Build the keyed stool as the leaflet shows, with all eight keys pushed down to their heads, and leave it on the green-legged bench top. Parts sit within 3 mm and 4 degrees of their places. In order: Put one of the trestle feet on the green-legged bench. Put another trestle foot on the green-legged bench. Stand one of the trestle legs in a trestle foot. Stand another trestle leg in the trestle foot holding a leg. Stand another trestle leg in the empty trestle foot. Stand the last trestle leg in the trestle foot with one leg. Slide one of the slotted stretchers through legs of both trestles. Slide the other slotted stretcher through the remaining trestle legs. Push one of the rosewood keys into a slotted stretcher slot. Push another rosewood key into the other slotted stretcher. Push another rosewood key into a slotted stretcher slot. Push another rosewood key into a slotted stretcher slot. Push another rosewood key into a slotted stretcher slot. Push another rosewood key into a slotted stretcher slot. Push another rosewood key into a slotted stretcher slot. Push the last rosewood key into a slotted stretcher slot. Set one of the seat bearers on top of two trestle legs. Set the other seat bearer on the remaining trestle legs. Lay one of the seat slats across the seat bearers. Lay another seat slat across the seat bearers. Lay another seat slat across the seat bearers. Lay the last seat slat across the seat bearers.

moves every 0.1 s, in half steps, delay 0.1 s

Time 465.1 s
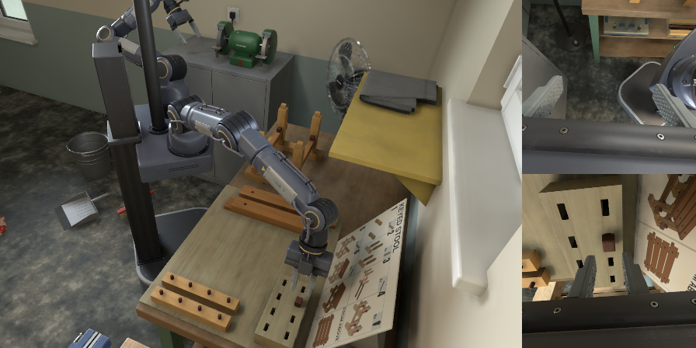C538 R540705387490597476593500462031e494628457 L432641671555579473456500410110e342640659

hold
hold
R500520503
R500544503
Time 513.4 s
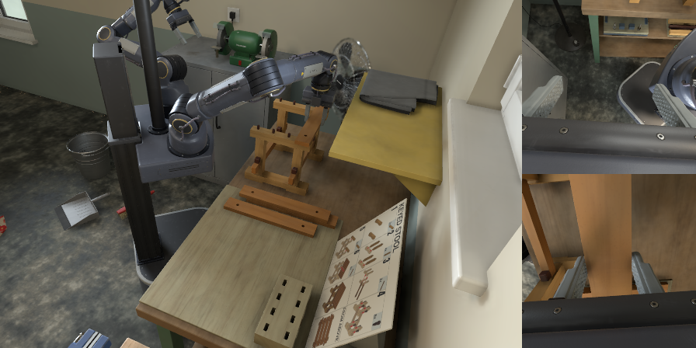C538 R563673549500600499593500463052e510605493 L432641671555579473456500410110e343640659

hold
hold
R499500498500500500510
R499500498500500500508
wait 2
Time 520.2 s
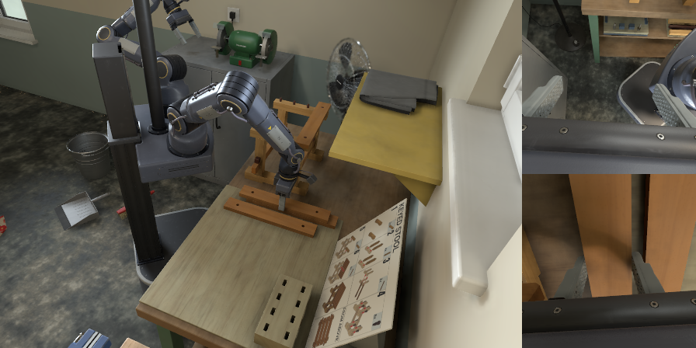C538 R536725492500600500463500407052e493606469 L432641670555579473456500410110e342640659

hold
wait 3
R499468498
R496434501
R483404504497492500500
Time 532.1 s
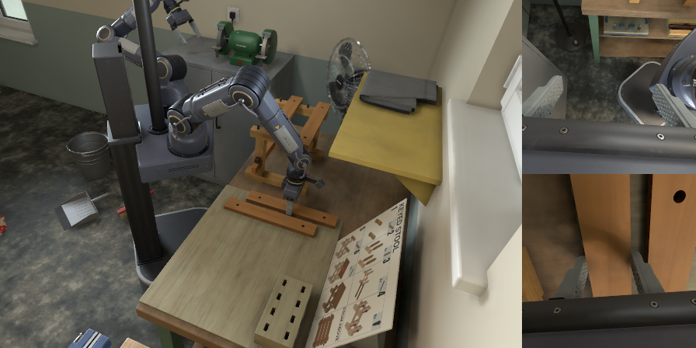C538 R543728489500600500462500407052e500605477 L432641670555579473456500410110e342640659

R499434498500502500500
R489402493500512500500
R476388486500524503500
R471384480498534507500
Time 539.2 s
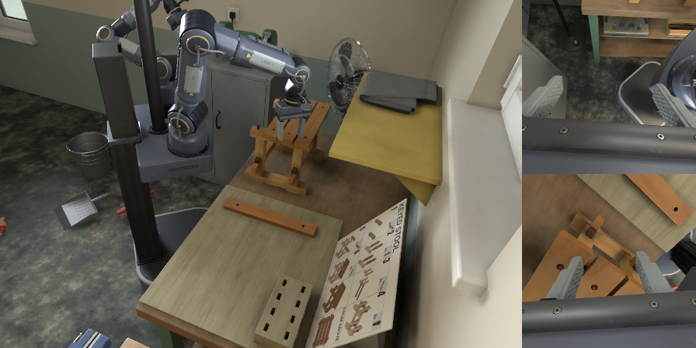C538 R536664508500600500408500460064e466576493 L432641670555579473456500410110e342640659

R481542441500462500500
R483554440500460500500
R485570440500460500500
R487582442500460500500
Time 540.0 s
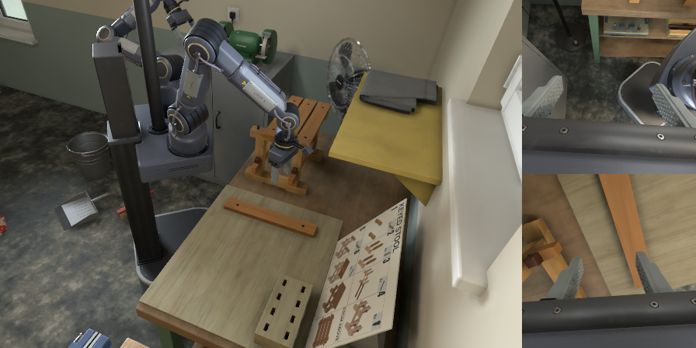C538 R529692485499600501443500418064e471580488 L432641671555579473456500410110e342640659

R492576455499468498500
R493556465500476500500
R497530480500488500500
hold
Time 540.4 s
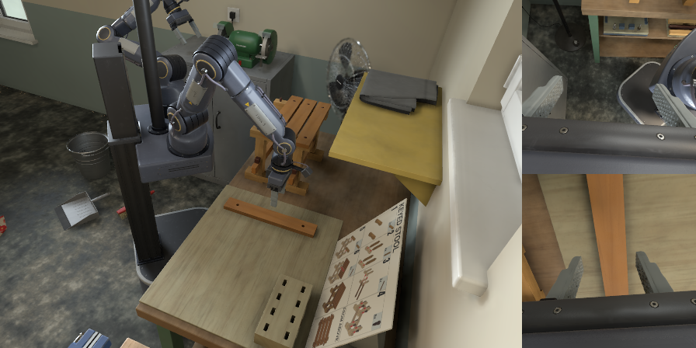C538 R528707476499600501462500408064e478588479 L432641670555579473456500410110e342640659

hold
hold
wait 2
R501500502
hold
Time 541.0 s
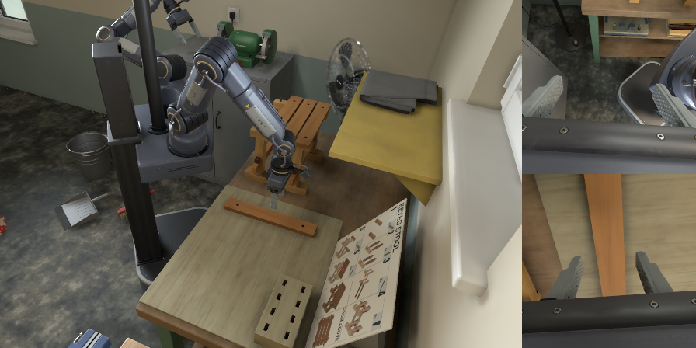C538 R528707476500600500462500408064e478588479 L432641670555579473456500410110e342640659

hold
hold
R502528499
R502558499499500498500
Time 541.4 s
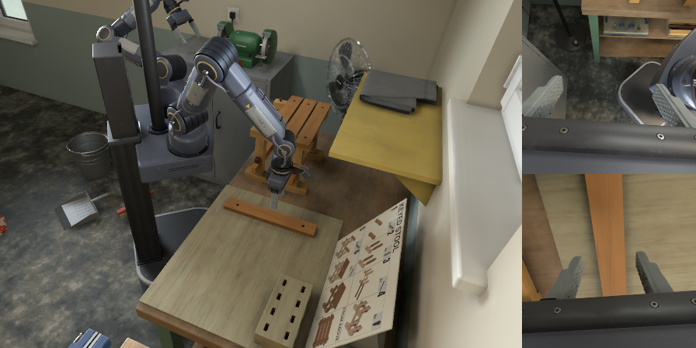C538 R528709476500600500462500408064e480589478 L432641670555579473456500410110e342640659

R502578499
R500578497
R502568499
R499554498
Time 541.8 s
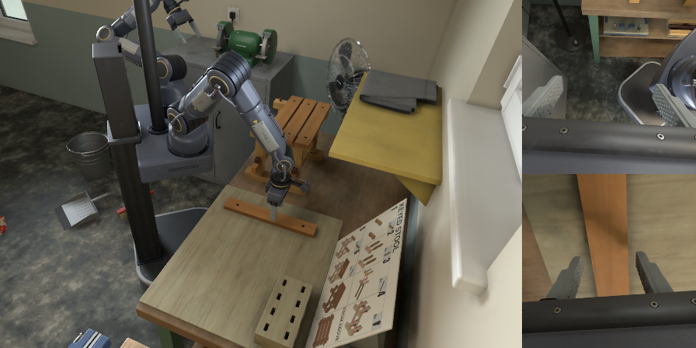C538 R528723475500600500462500408064e487596475 L432641670555579473456500410110e342640659

R500530500
R500512500500498500500
hold
R497498500500500500460
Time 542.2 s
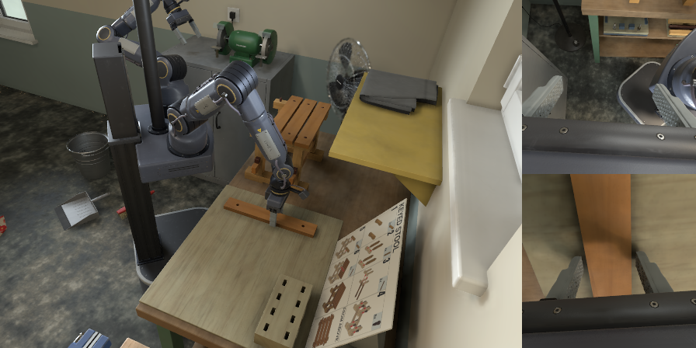C538 R529728475500600500463500407064e492601473 L432641670555579473456500410110e342640659

R499498498500500500460
R500500500500500500460
R500500500
hold
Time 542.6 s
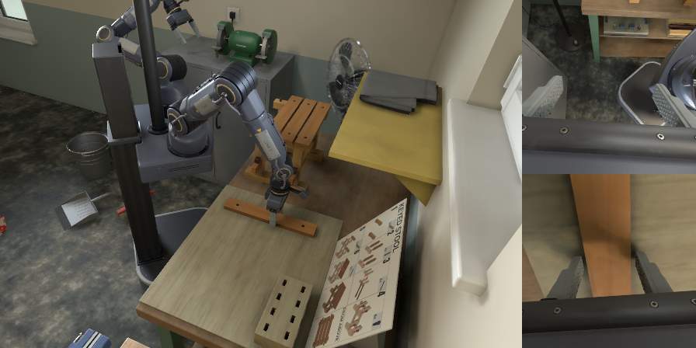C538 R529728475500600500462500407052e492601473 L432641670555579473456500410110e342640659

R500498500500500500460
R500498500500500500490
R500498500500500500490
R498498501500500500490
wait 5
R499468498
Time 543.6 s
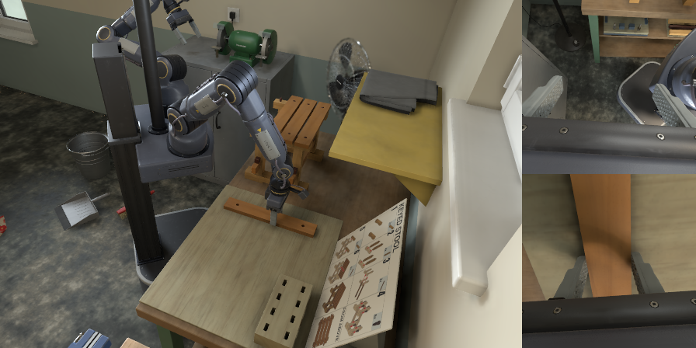C538 R528728476500600500463500407052e492601473 L432641670555579473456500410110e342640659

R500432500
R496400511494492502500
R492388525489482506500
R491382533485474507500e438436550
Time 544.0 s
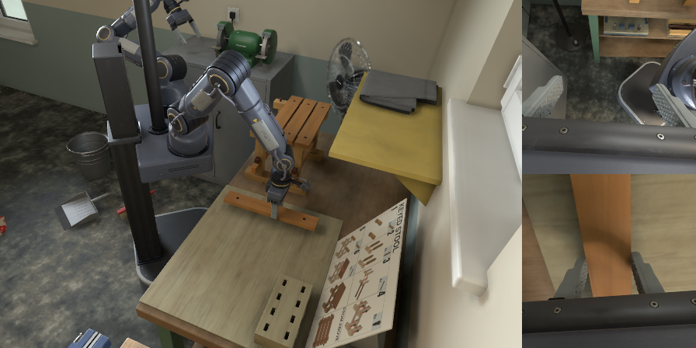C538 R528714477499600497466497406052e482589480 L432641670555579473456500410110e342640659

R489384534486472508500
R488386536485472510500
R489384537483470508500
R489388537483470508500
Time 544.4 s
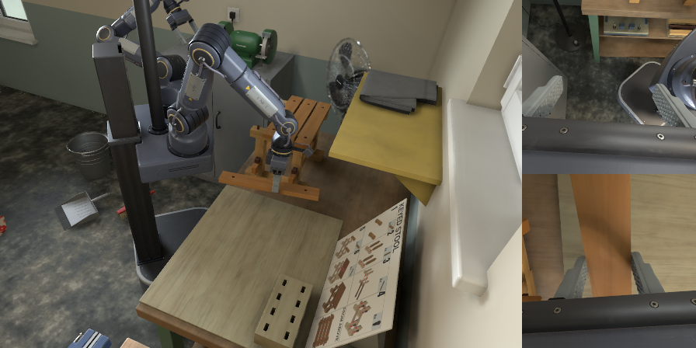C538 R526691484495599486485485402052e469579489 L432641670555579473457500410110e342640659

R489384537483470508500
R491386540486470508500
R492392547488466507500
R497406561494462505500
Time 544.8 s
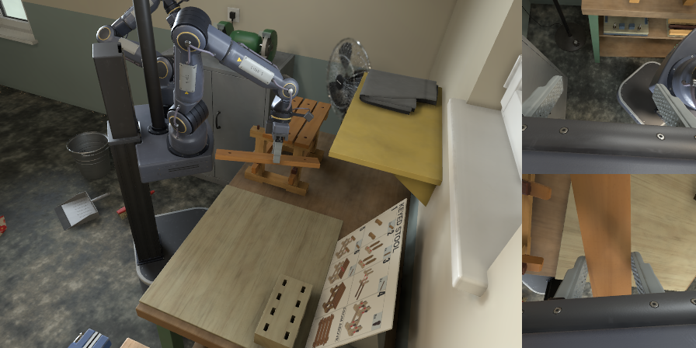C538 R524668492495597474507475403052e457574496 L432641670555579473457500410110e342640659

R502426573501460502500
R507456582510462500500
R509478585516462498500
R512492585520464497500
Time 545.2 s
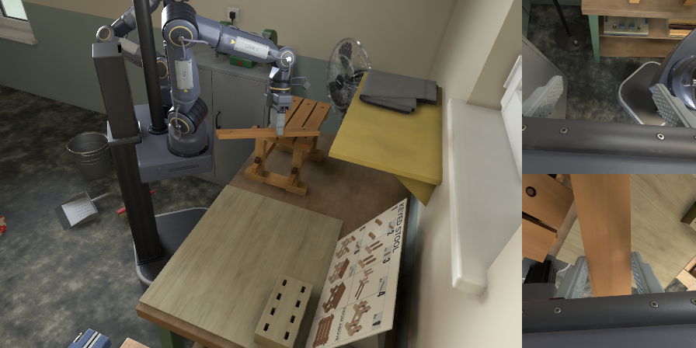C538 R524655507501597476534477409052e453573497 L432641671555579473456500410110e342640659

R510494587520464497500
R508498591520464497500
R507502595519462498500
R503508600515462503500
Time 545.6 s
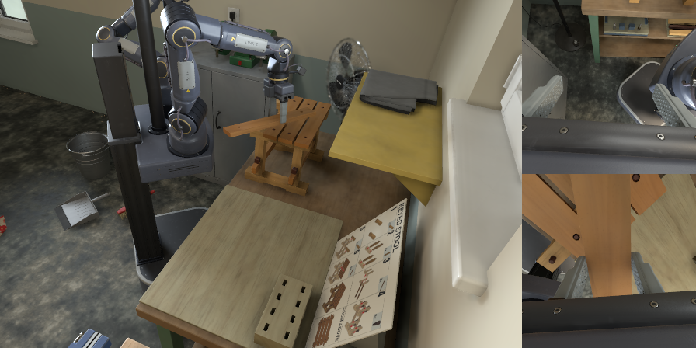C538 R526654523508599489553486416052e454574497 L432641671555579473456500410110e342640659

R501512604511462504500
R497518612508460507500
R493522613503460507500e602526500
R490526616502460509500e617534512
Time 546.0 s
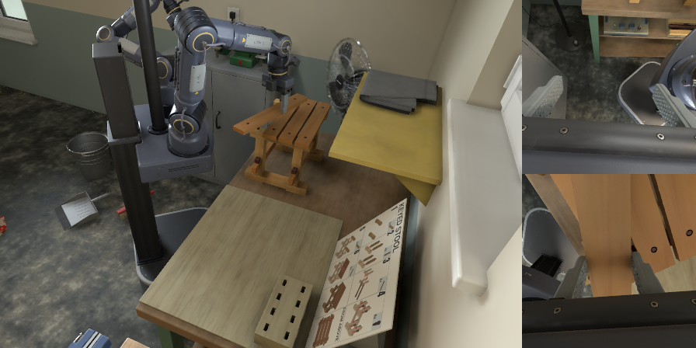C538 R526657548506600500577495436052e472577495 L432641671555579473457500410110e342640659

R490526613501460507500
R491524597501466507500
R493518575499474506500
R494508541500486503500
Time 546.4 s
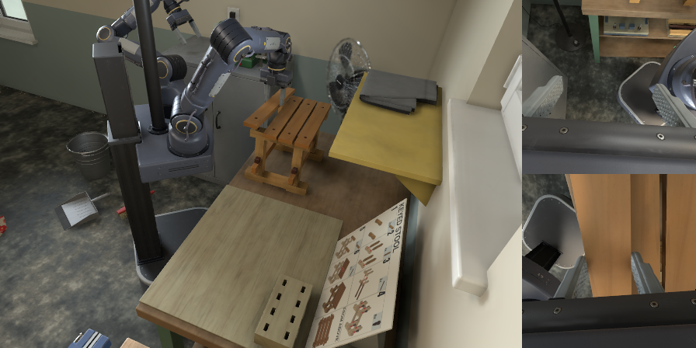C538 R524662567501600500590499456052e489583500 L432641671555579473457500410110e342640659

R496502514
R499498498
hold
hold
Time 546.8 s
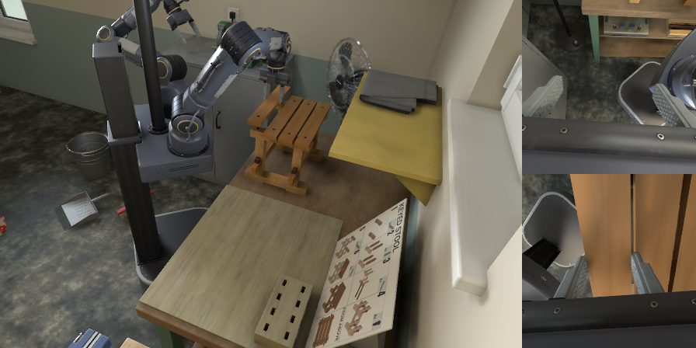C538 R524663573500600500592500462052e494585503 L432641671555579473456500410110e342640659

hold
R499498496
hold
R499498496
hold
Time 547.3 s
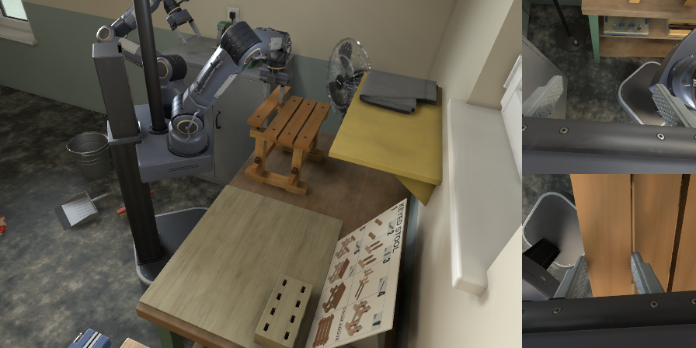C538 R524663573500600500592500462052e493585503 L432641671555579473456500410110e342640659

hold
R499508496500498500500
R499516493
R501518492
R501516494
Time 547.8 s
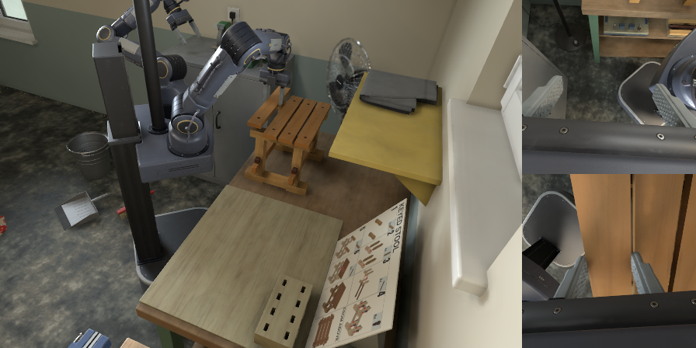C538 R524665572500600500593500463052e494585503 L432641671555579473456500410110e342640659

R500514497
R499514498
R499512498
R499512498
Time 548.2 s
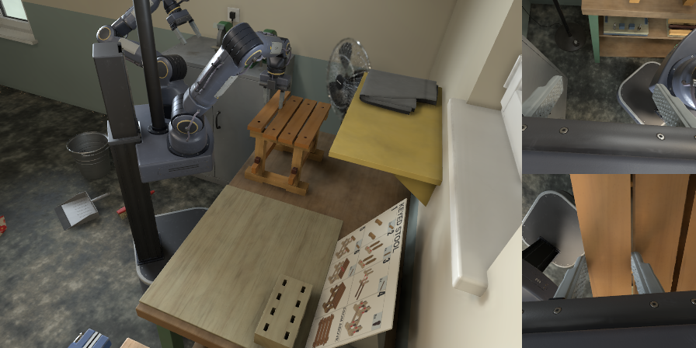C538 R524669572500600500593500463052e495586503 L432641671555579473456500410110e342640659

hold
R499502498
hold
hold
R499500498500500500510
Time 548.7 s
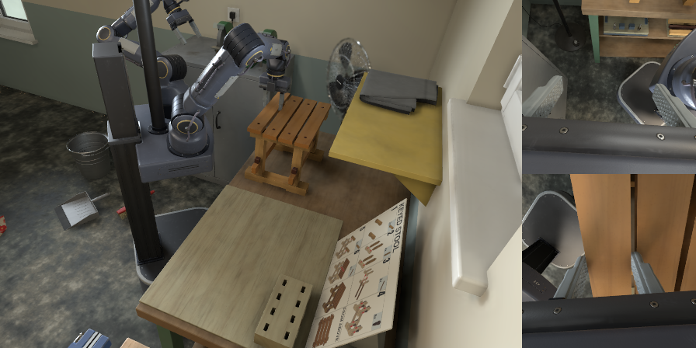C538 R524670572500600500593500463052e495586503 L432641671555579473456500410110e342640659

R499500498500500500508
hold
hold
R500500497
hold
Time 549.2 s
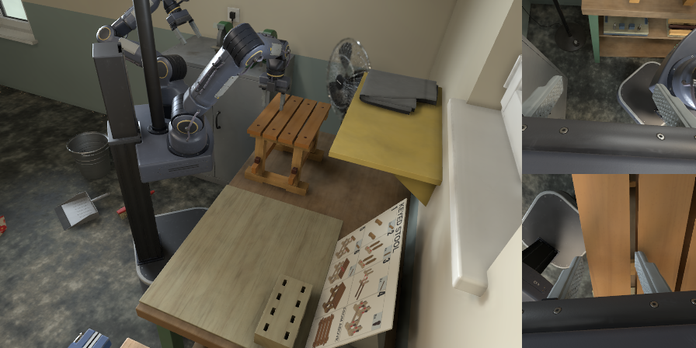C538 R524670572500600500593500463060e495586503 L432641671555579473456500410110e342640659

R499484498
R496454498
R477432500
R444426504
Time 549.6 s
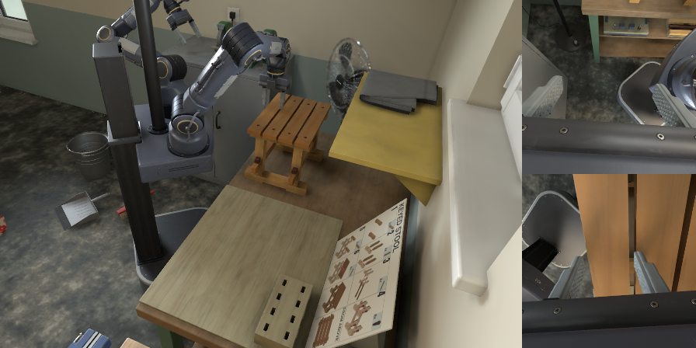C538 R523664572500600500593500462060e491584503 L432641671555579473456500410110e342640659

R415434506500500500540
R401442507500500500540e442474488
R407454508500500500540
R425466506501500502540
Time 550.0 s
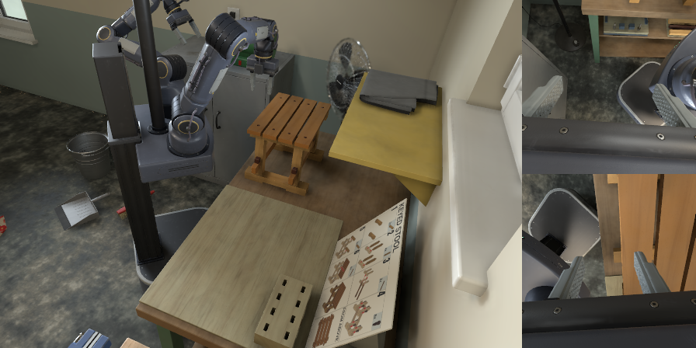C538 R509652573501600500593499463065e482579501 L432641671555579473456500410110e342640659

R450478504501500502531
R477490500
hold
hold
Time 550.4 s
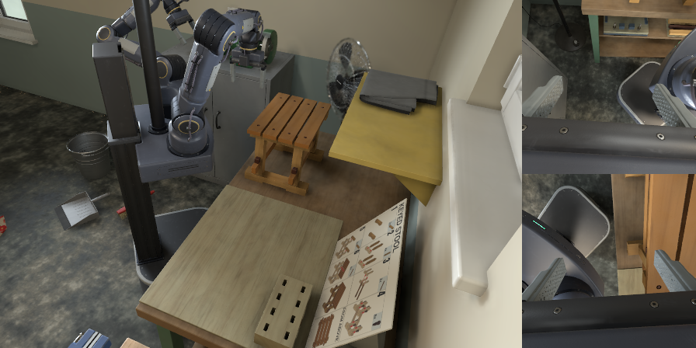C538 R498648574501600500593500462110e476577500 L432641671555579473456500410110e342640659

hold
R500500497
hold
hold
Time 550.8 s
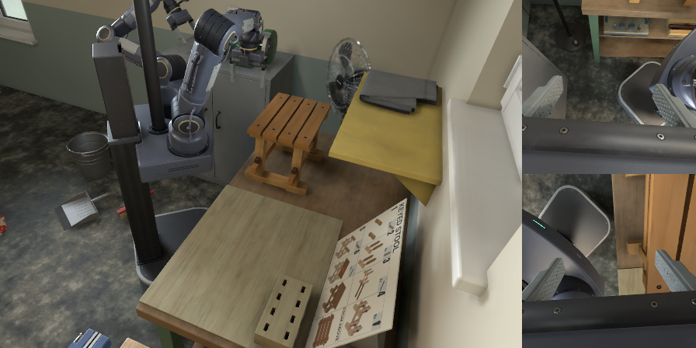C538 R498648574500600500593500462110e476577500 L432641671555579473456500410110e342640659

hold
hold
hold
hold
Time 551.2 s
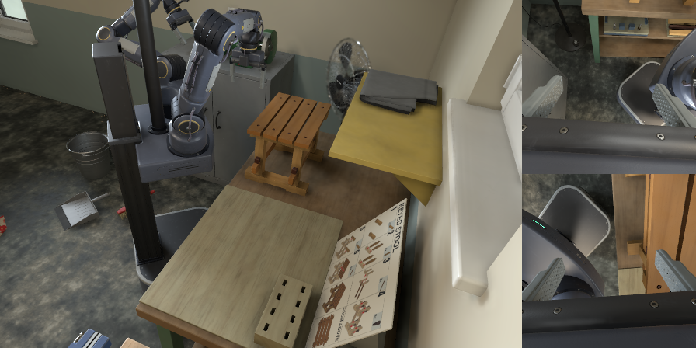C538 R498648574500600500593500462110e476577500 L432641671555579473456500410110e342640659

hold
hold
hold
hold
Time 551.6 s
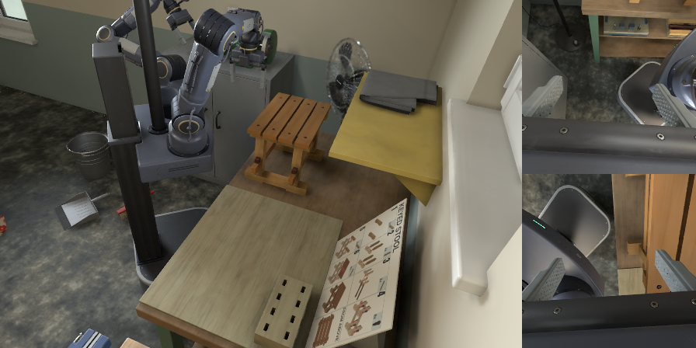C538 R498648574500600500593500462110e476577500 L432641671555579473456500410110e342640659

done
